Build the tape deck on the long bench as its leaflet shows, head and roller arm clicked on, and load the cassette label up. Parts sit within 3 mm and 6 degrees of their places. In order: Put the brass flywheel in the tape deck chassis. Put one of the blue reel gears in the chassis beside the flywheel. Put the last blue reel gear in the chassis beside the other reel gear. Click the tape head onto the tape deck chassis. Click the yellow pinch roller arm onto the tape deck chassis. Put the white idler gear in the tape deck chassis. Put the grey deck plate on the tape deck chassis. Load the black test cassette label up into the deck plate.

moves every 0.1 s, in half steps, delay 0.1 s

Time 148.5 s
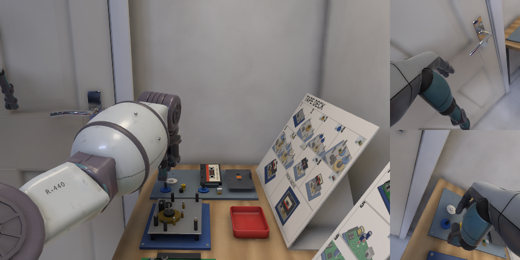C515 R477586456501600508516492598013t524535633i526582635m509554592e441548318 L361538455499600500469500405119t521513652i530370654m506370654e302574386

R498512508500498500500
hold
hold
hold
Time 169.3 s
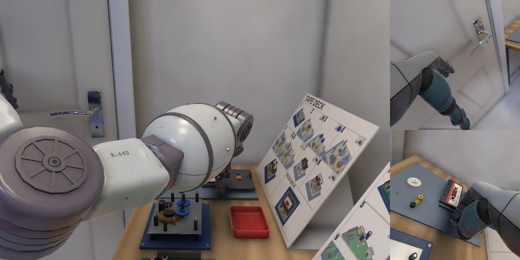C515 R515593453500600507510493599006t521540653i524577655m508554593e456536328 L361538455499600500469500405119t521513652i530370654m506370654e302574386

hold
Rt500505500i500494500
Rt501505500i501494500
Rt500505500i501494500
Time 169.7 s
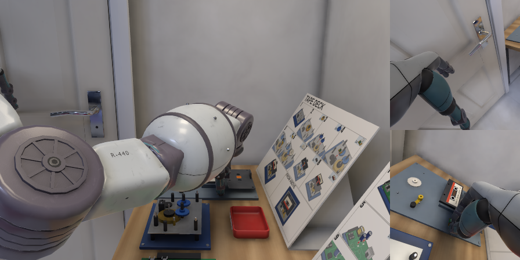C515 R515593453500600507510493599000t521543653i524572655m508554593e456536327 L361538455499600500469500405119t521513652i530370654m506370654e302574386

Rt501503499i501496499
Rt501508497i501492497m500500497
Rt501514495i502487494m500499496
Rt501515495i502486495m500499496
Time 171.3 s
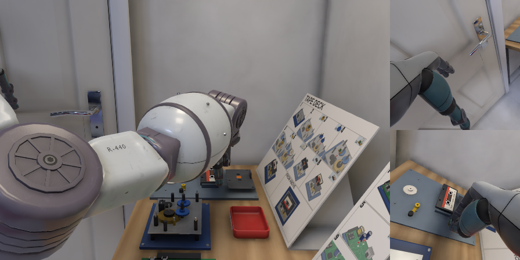C515 R514585453501600507521493598000t521545653i524569655m508555580e457535324 L361538455499600500469500405119t521513652i530370654m506370654e302574386

R490494499500536500500
R490496499498538499500
R490496499498536499500
R490498497500536500500
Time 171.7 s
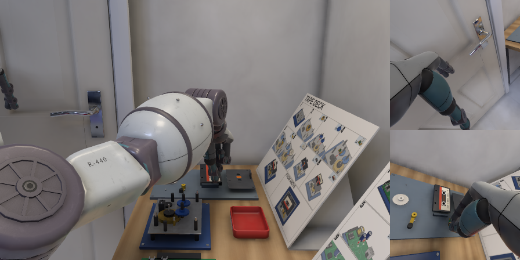C515 R512583453502600506547494588000t521545653i524569655m508556579e452540323 L361538455499600500469500405119t521513652i530370654m506370654e302574386

R492500498501532498500
R494504500499526497500
R494516500498518499500
R492528498498510499500
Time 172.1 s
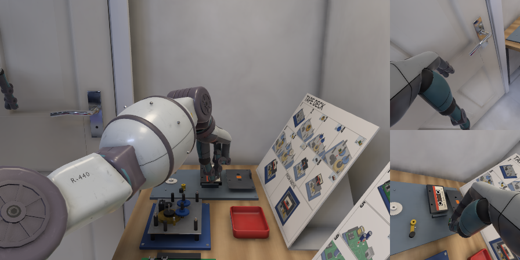C515 R510584452504600506566493575000t521545653i524569655m508556579e444548325 L361538455499600500469500405119t521513652i530370654m506370654e302574386

R496534499
R498532499
R500520500
R500510500
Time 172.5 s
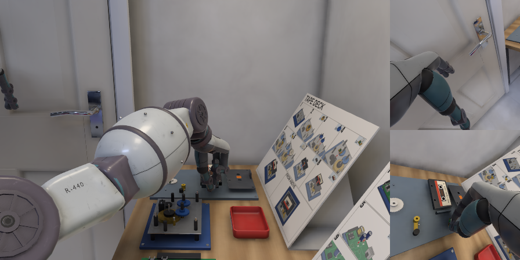C515 R510590452504600505567493574000t521545653i524569655m508556579e442550326 L361538455499600500469500405119t521513652i530370654m506370654e302574386

hold
hold
hold
R501506498500504500500
R499510496502508501500
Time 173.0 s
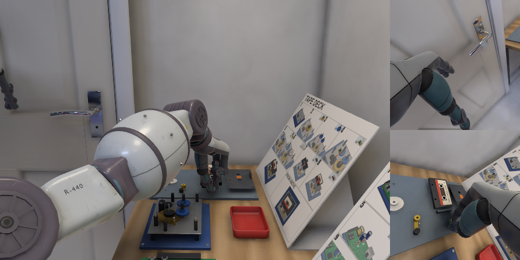C515 R510591452504600505567493574000t521545653i524569655m508556579e442550326 L361538455499600500469500405119t521513652i530370654m506370654e302574386

R499510496502508501500
R499508496500508500500
hold
hold
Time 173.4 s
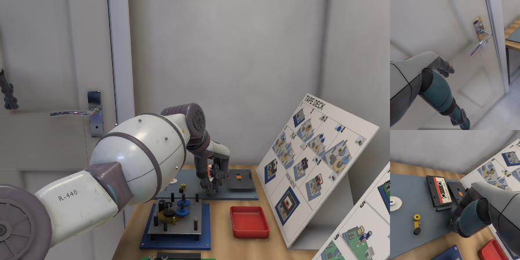C515 R510592451504600506571493570000t521545653i524569655m508556579e439552326 L361538455499600500469500405119t521513652i530370654m506370654e302574386

hold
R500504500t501507498i501493498
R500506500t499500500i500499500
Rt500499500i500501500
hold
Rt500498500i500500499
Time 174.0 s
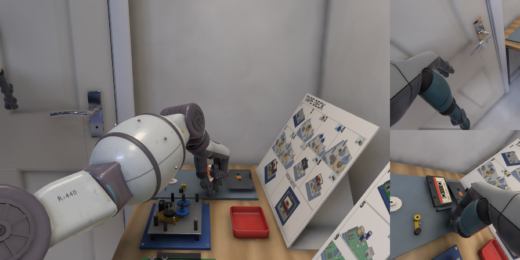C515 R510592451504600506571493570000t521544653i524571656m508556579e439552326 L361538455500600500469500405119t521513652i530370654m506370654e302574386

Ri500500499
Rt500493500i499504499m500500501
Rt500491500i499507499m500501504
Rt501490501i499507500m500499508
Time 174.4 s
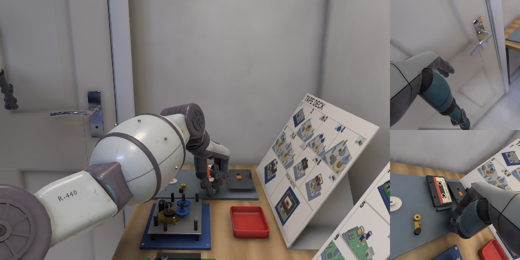C515 R510593451504600506571493570002t521543652i524574655m509556579e439552326 L361538455499600500469500405119t521513652i530370654m506370654e302574386

Rt501491501i500503500m500496507
R501502498t501492501m500499507
R500496500t500493501m500500506
R500482500i500499500m500502504
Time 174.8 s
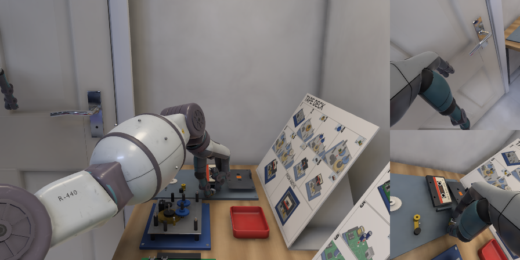C515 R510592451504600505571493570012t522534653i524579655m509554590e439552326 L361538455499600500469500405119t521513652i530370654m506370654e302574386

R500466500t500500501m500500503
R500460500t500505500
R500464500t500506500
R500472500
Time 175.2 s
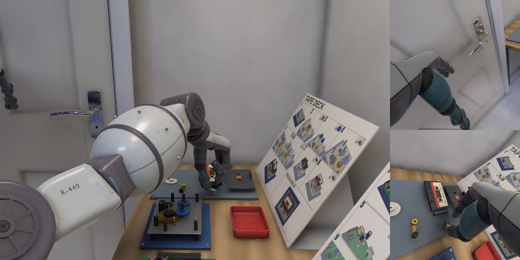C515 R510586451505600506571493570011t522535654i524578655m509554593e441551326 L361538455500600500469500405119t521513652i530370654m506370654e302574386

R499480502t500503500
hold
R500498500
hold
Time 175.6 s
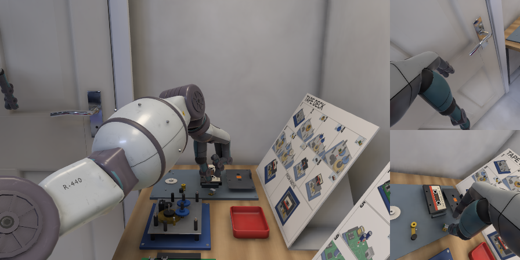C515 R510582451504600505571493570007t522539653i524578655m509554593e442550326 L361538455499600500469500405119t521513652i530370654m506370654e302574386

hold
Rt499498500i499502501
Rt499488502i498515503
Rt499469502i498530502
Rt500458500i499542498
Rt501465498i500534496
Rt501475496i500522496
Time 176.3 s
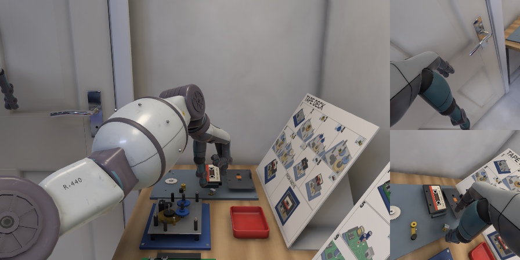C515 R510582451504600505571493570050t521511656i521608657m509554593e442550326 L361538455499600500469500405119t521513652i530370654m506370654e302574386

hold
hold
hold
R500502500t500504501i500497501
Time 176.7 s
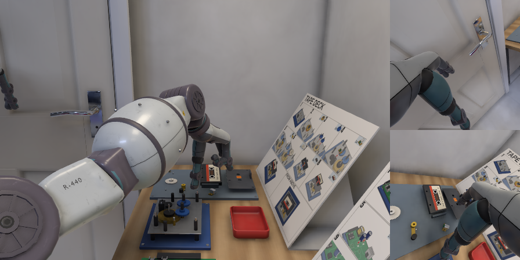C515 R510582451504600505571493570084t522486652i522628653m509554593e442550326 L361538455499600500469500405119t521513652i530370654m506370654e302574386

R500504500t500508501i500493501
R500506500t500511501i500490501
R502508501t500511500i500490500
R502508501t500510500i500493499
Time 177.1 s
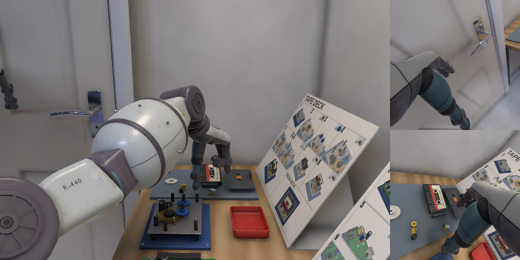C515 R510583451504600505571493570069t522496653i522617656m509554593e442550326 L361538455499600500469500405119t521513652i530370654m506370654e302574386

R500508500500498500500t500510500i500493499
R500508500t500511500i500491500
R502508501t500510497i500490496
R502508501t501511490i501490490
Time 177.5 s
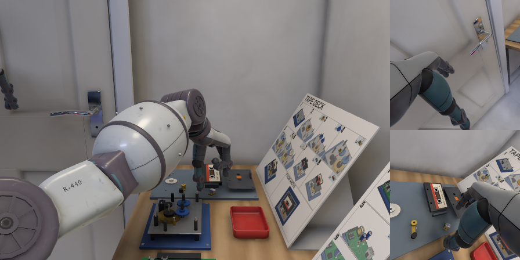C515 R510585451504600505571493570051t522509653i522607655m509554593e442550326 L361538455499600500469500405119t521513652i530370654m506370654e302574386

R500508500t502511483i502490485
R500508500t502509484i503491485
R500508500t501507490i502491491
R502508501501498498500t500507496i501491496
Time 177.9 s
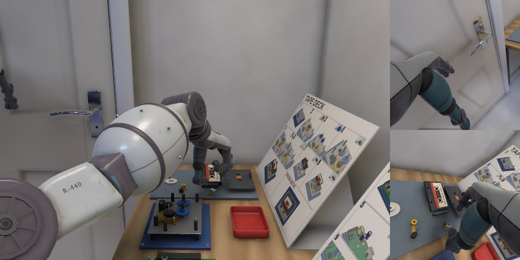C515 R510587451504600505571493570028t524524635i525591636m509554593e441551326 L361538455499600500469500405119t521513652i530370654m506370654e302574386

R502508501t500507498i501492499
R500506500t500508499
R500506500t500500499i501496498m500500499
R500506500t500498500i500499500m500500501
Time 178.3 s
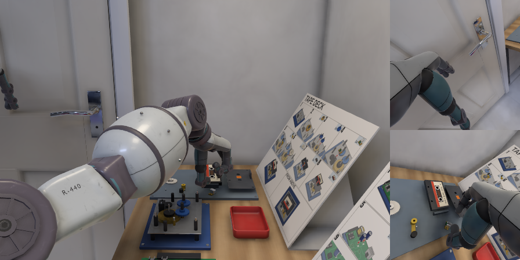C515 R511588451505600506570492571017t524532633i526583635m509554593e441551326 L361538455499600500469500405119t521513652i530370654m506370654e302574386

R500506500t500500501
R500504500t500503500m500500501
R502504501t500502500i500498500
R502504501t501508497i502491497m500500497
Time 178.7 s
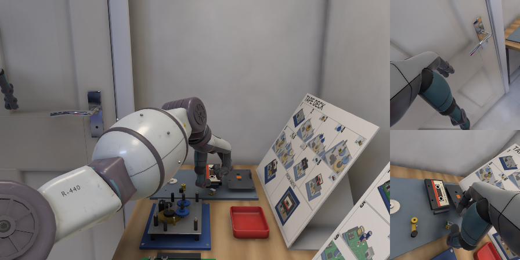C515 R511589451505600506570492571016t524532633i526582635m509554593e441551326 L361538455499600500469500405119t521513652i530370654m506370654e302574386

R500504500t500501500i500501500m500500499
R500504500i500503501
Rm500500501
R500502500
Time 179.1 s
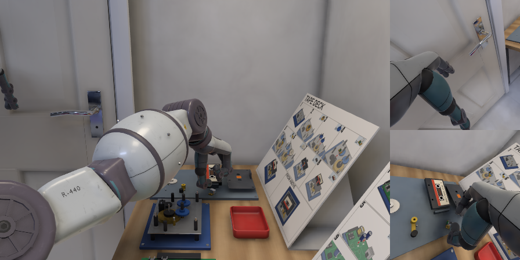C515 R511590452505600506570492571014t524534633i526582635m509554592e441551326 L361538455499600500469500405119t521513652i530370654m506370654e302574386

R500502500
hold
R500502500
hold
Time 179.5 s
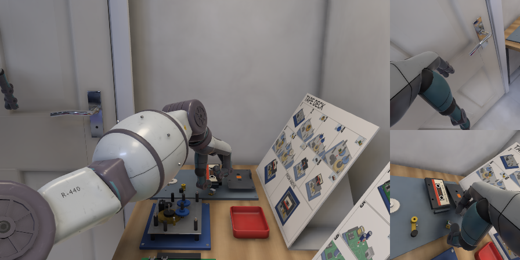C515 R511590452505600506570492571015t524533633i526583635m509554592e441551326 L361538455499600500469500405119t521513652i530370654m506370654e302574386

hold
hold
R502516501500502500500t500503500i500496500
R502532501500504500500t500505500i500495500
R502536501500504500500i500495500
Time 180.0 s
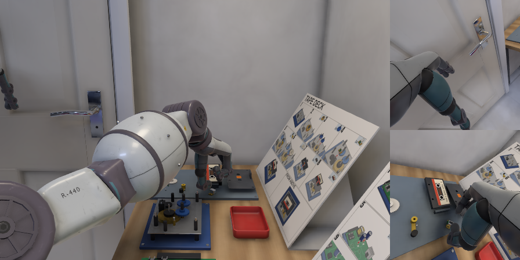C515 R511591452505600506570492571014t524534633i526582636m509554592e440552326 L361538455499600500469500405119t521513652i530370654m506370654e302574386

R502524501i501495500
R500512500i501495500
Rt500501500i501495500
Rt500502500i500495500
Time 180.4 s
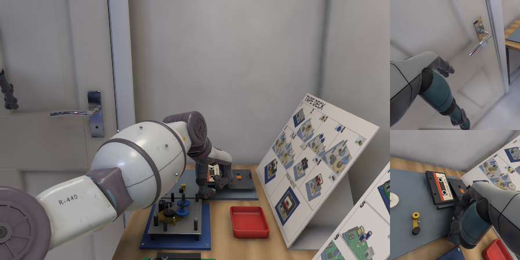C515 R511597452505600506572492569005t524538633i527574636m509554592e438553327 L361538455499600500469500405119t521513652i530370654m506370654e302574386

Rt500504500i500495500
Rt500504500i500495500
Rt500505500i501495500
Rt500501499i500499499
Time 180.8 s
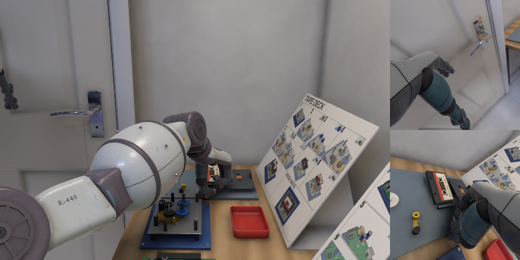C515 R511597452505600506572492569000t524541634i527569636m509554592e438554327 L361538455499600500469500405119t521513652i530370654m506370654e302574386

R500502500t501503498i501497498m500500498
Rt501505497i501494496m500499496
Rt501506497
Rt500507497i501493496m500500496
